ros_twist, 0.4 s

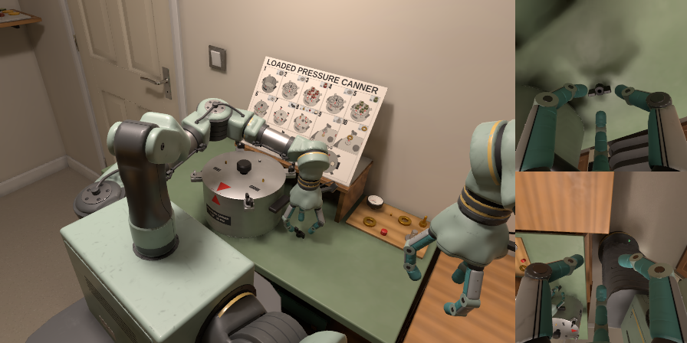R 294 -354 328, 0 0 -100, -93 36 0, 59, tips 0 -38 146, 32 19 146, -32 19 146. L 509 36 47, -1 1 -100, 12 -99 -1, 47, tips 0 32 146, 28 -16 147, -27 -16 146. Base. Camera -167 -366 771, 62 53 -57, 67 -74 4

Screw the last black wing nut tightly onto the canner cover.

right_twist: {linear: {x: 0.000, y: 0.000, z: 0.000}, angular: {x: 0.00, y: 0.00, z: 0.00}}
right_gripper: {position: 0.059}
right_thumb: {thumb_x: 0.000, thumb_y: 0.000, thumb_z: 0.000}
right_index: {index_x: 0.000, index_y: 0.000, index_z: 0.000}
right_middle: {middle_x: 0.000, middle_y: 0.000, middle_z: 0.000}
left_twist: {linear: {x: 0.007, y: 0.005, z: -0.003}, angular: {x: -0.02, y: -0.03, z: 0.37}}
left_gripper: {position: 0.047}
left_thumb: {thumb_x: 0.000, thumb_y: 0.000, thumb_z: 0.000}
left_index: {index_x: 0.000, index_y: 0.000, index_z: 0.000}
left_middle: {middle_x: 0.000, middle_y: 0.000, middle_z: 0.000}
cmd_vel: {linear: {x: 0.000, y: 0.000}, angular: {z: 0.000}}
